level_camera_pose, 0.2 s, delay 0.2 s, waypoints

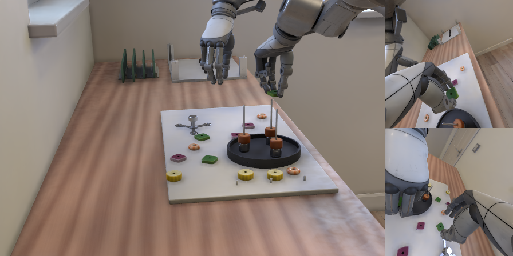R 62 306 1292, 0 100 0, -43 0 -90, 39, tips 14 23 134, 26 78 136, 7 78 135, -11 43 71. L 191 331 1245, -1 100 1, 43 1 -90, 28, tips 15 -29 134, 25 -73 135, 7 -73 135, -11 -44 66. Base. Camera 473, -1 32 95, 100 3 0
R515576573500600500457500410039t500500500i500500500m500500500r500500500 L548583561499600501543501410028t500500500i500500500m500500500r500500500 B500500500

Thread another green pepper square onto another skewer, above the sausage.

R508589571500600500432500426039m500500501 L545575539500600500552500415014t501495499i500502499m500501500r500501501
